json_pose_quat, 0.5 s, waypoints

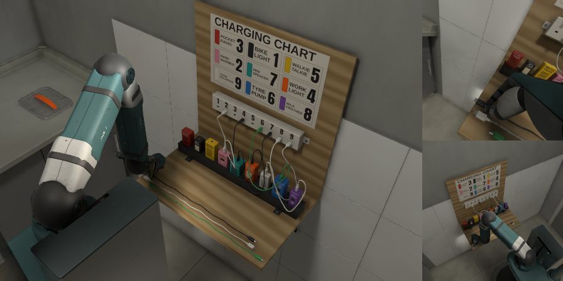R 276 -432 865, 30 1 -95, 2 -100 0, 0, tips 15 39 124, 16 56 126, 6 44 74. Base. Camera -579 230 1989, 48 -56 -67, -76 -65 0
{"arm": {"position": [0.276, -0.432, 0.865], "rotation": [0.002, -0.988, -0.010, -0.154], "gripper": 0.000, "thumb": [0.015, 0.039, 0.124], "index": [0.016, 0.056, 0.126], "middle": [0.006, 0.044, 0.074]}, "base": [0.000, 0.000, 0.000]}

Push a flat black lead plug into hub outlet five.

{"arm": {"position": [0.320, -0.431, 0.859], "rotation": [0.002, -0.983, -0.011, -0.186], "thumb": [0.016, 0.037, 0.124], "index": [0.016, 0.055, 0.126], "middle": [0.006, 0.044, 0.075]}}
